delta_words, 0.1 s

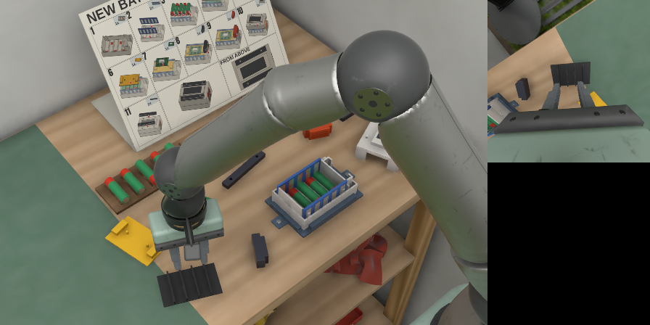R -91 982 645, 0 100 0, -96 0 -28, 34. Base. Camera 1065, 0 75 66, 100 0 0

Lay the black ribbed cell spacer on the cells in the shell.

R left 5 down 30 near 3 tipaway 0
